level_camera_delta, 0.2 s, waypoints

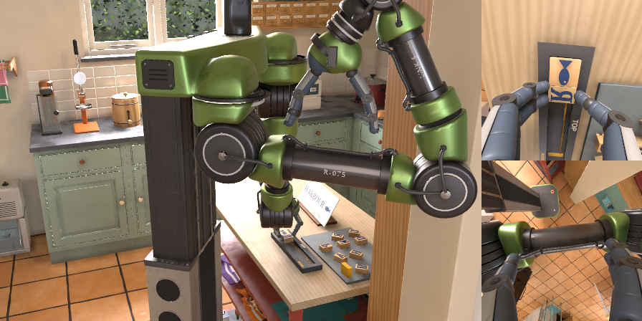R 156 232 858, 0 100 0, 96 0 -27, 126, tips 0 -75 146, 12 74 147, -12 74 147. L 169 931 1756, -2 100 0, 95 2 32, 37, tips 0 27 145, 12 -27 146, -12 -26 146. Base. Camera 1791, 0 33 94, 100 1 0

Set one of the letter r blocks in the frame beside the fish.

R500500500 L500501501500500500485t500486496i500512497m500512497 B500500500
